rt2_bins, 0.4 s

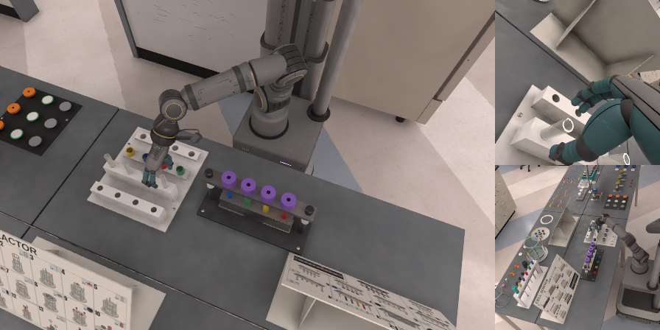R 485 -174 132, 0 0 -100, 97 -23 0, 55, tips 13 6 105, 20 73 105, 5 73 105. Base. Camera 830 205 990, -47 -17 -86, -38 93 2

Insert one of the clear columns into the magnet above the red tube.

0 128 128 118 128 130 128 82 128 128 128 128 128 128 128 128 128 128 128 128
